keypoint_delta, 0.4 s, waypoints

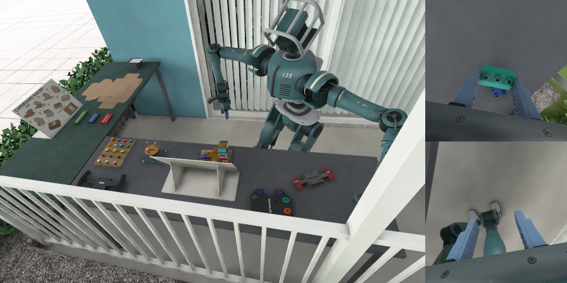R -52 1012 1234, 0 100 0, -40 0 92, 56. L 512 1068 494, -1 100 -1, 22 -1 -98, 46. Base. Camera 1129, -9 71 70, 99 13 0

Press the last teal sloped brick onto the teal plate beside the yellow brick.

R500500500500500500500500500 L387479596476501511523500494 B500500500
